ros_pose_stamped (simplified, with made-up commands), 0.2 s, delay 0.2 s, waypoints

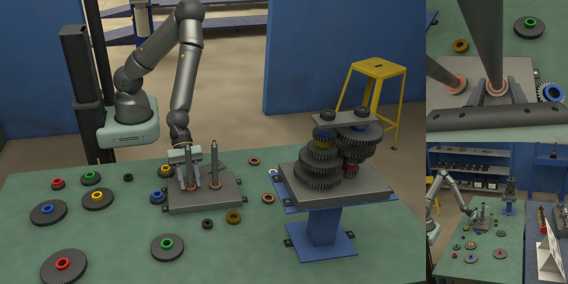R 225 -472 50, 7 -73 -68, -99 -11 1, 40. Base. Camera 170 -1362 797, 12 83 -55, 99 -16 -2
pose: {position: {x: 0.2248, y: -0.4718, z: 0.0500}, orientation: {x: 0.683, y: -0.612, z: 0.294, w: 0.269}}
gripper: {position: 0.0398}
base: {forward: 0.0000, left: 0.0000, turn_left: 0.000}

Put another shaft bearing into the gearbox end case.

pose: {position: {x: 0.2242, y: -0.4707, z: 0.0334}, orientation: {x: 0.689, y: -0.613, z: 0.283, w: 0.263}}
gripper: {position: 0.0000}
base: {forward: 0.0004, left: -0.0001, turn_left: 0.000}
